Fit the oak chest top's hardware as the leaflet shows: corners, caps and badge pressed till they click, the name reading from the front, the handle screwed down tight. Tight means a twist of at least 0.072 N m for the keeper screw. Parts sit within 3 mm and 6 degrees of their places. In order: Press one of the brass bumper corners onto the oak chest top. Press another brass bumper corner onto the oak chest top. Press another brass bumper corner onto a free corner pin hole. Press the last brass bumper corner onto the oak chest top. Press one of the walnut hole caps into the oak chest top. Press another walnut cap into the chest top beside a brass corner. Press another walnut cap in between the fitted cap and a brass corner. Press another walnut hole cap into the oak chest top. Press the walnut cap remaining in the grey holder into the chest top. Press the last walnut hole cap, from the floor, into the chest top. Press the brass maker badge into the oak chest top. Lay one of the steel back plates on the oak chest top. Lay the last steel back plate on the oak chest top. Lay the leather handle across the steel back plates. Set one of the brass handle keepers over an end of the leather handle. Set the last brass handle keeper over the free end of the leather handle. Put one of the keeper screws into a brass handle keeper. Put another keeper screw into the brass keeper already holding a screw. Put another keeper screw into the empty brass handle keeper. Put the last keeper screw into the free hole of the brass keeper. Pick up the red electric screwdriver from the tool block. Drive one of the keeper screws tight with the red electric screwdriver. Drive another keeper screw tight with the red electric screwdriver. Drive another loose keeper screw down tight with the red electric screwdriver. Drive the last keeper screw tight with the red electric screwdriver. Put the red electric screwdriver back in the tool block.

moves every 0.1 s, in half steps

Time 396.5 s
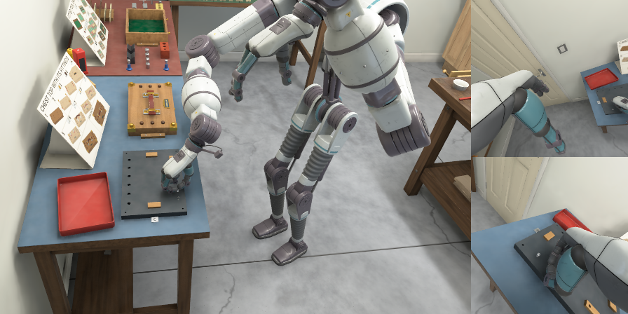C540 R471773521500600500414500448000t524546633i527568635m509554590e484702649 L525625463500600500586500550119t521514652i530370654m506370654e624655472

R502492499m500500496
R500484500m500500496
R500478500m500500496e491486499
R500476500
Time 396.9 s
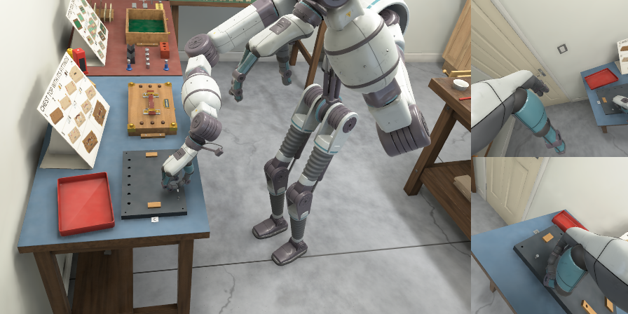C540 R471770521500600500414499448000t524546633i527568635m509554585e483700649 L525625463500600500586500550119t521514652i530370654m506370654e624655472

R500480500m500500496
R500488500
Rm500500496
hold
